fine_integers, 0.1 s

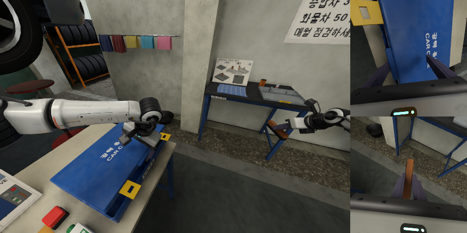R 573 -661 111, 64 -8 -76, -13 -99 0, 21. L 497 114 138, 20 36 -91, 45 79 41, 112. Base. Camera 157 -13 559, 80 -11 -59, -13 -99 0
57261,-66090,11060,29029,-1821,10593,2124,49698,11353,13750,7533,28715,6184,11177,0,0,0

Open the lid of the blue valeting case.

57246,-66035,11137,29019,-1817,10590,0,50608,12998,19026,7346,28509,6844,8566,3,11,5
